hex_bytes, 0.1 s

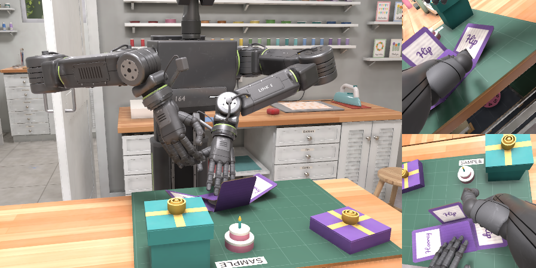R -3 218 759, 65 60 46, -3 62 -78, 0, tips 45 74 61, 18 79 105, 4 78 105, -11 79 102, -24 88 85. L 19 354 874, -25 97 3, -3 -4 100, 35, tips 47 -76 57, 22 -121 81, 4 -128 86, -15 -121 83, -32 -103 72. Base. Camera 1271, 0 25 97, 100 0 0

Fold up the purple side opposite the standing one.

7E38157CA82A8B2899FFF8008008008008008008008008008008008008008008008268407DD80080080093C8008008008008008008008008008007E47DC800800800800800800
